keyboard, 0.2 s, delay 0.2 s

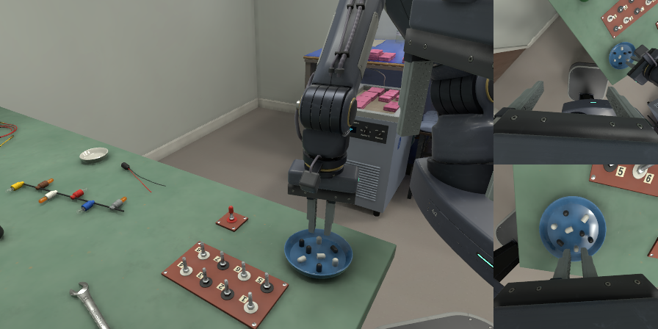R 113 405 499, 0 100 0, -94 0 34, 17. L 169 140 269, 0 100 0, -17 0 99, 110. Camera 453, -2 48 88, 100 5 0

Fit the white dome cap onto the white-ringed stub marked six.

R> d1 w1
